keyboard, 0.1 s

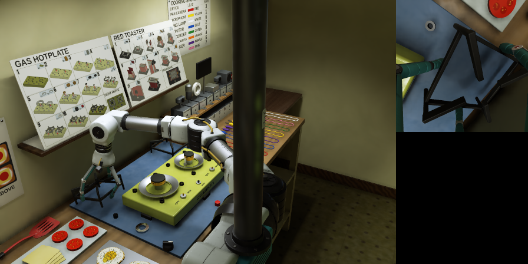R -378 841 1177, -13 99 6, -87 -14 48, 120, tips 0 -35 198, 72 37 201, -74 36 201. Base. Camera 914, 0 44 90, 100 1 0

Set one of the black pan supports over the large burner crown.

> d7 r18 x15 middle 0 1 0
